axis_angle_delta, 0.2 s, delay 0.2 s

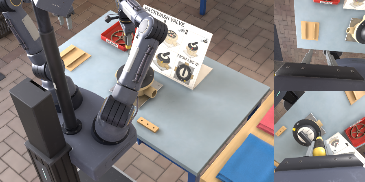R 459 95 256, -1 0 -100, 54 84 0, 29. L 325 376 307, 0 0 -100, 0 -100 0, 46. Base. Camera -645 -980 1540, 50 47 -73, 65 -76 -5

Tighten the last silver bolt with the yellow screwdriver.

right position: -0.1 -0.1 -0.3; rotation: 0.00 -0.01 -1.00 56.4; gripper: 0.0
left position: 0.0 0.0 0.0
base: 0.0 0.0 0.0
